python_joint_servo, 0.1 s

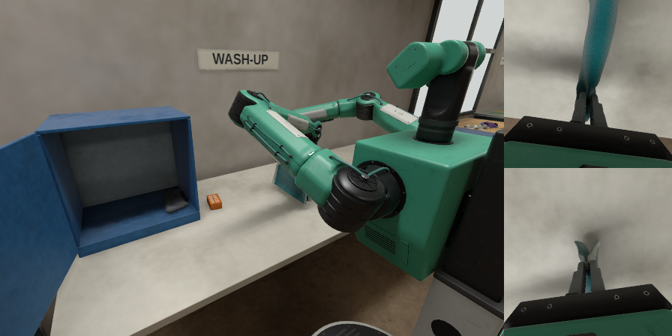R joints 107 11 -117 66 -65 77 47, 712 -53 171, 0 0 -100, 1 -100 0, 9. L joints 112 8 -111 96 -70 72 80, 528 -56 170, 1 1 -100, 0 -100 -1, 8. Torso joints 588. Base. Camera -207 656 607, 80 -47 -38, -50 -86 0
right.servo_j([1.876, 0.198, -2.036, 1.159, -1.127, 1.335, 0.828])
right.gripper.move(0.009)
left.servo_j([1.957, 0.141, -1.936, 1.672, -1.215, 1.252, 1.402])
left.gripper.move(0.008)
torso.move(0.588)
base.move(0.000, 0.000, 0.000)

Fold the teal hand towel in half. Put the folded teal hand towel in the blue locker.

right.servo_j([1.924, 0.226, -2.025, 1.226, -1.112, 1.353, 0.862])
right.gripper.move(0.004)
left.servo_j([1.999, 0.153, -1.907, 1.710, -1.181, 1.279, 1.425])
left.gripper.move(0.004)
